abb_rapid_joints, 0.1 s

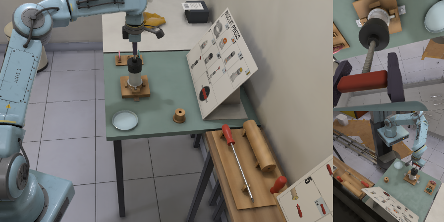R joints -16 59 -70 69 21 102 172, 660 -148 1019, 0 -1 -100, -93 -36 1, 57. Torso joints 504. Base. Camera -205 -443 1690, 67 11 -74, 26 -96 8
MoveAbsJ [-16.2,58.6,-69.7,68.7,21.1,102.0,172.3], vmax, fine, tool0;
g_MoveTo 56.7;
Set_torso [504.1];
Set_base [0.0,0.0,0.0];

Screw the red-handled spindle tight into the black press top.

MoveAbsJ [-16.3,58.3,-69.8,69.0,21.0,101.9,172.2], vmax, fine, tool0;
g_MoveTo 71.9;
Set_base [-0.2,-0.1,0.0];
